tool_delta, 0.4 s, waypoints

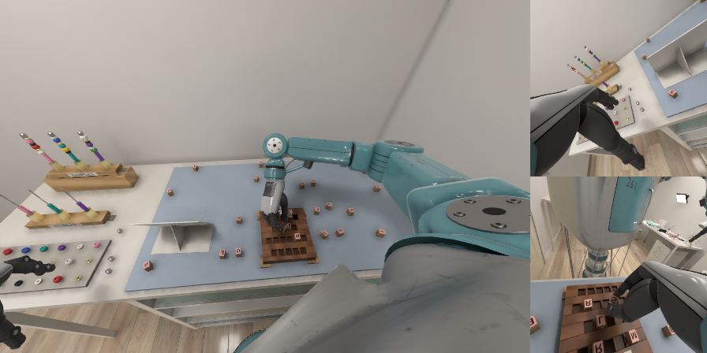R 50 468 271, 33 92 -23, -55 -1 -84, 5, tips 15 32 124, 16 59 125, 6 45 63. L -421 390 73, 0 100 0, 40 0 -92, 96, tips 15 12 123, 21 -106 124, 4 -106 125. Base. Head -35 45. Camera 550, 0 71 71, 100 0 0

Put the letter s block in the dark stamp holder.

R553513524524501446495t502515496i502485495m500500500 L500500500500500499500 B500500500 E501500
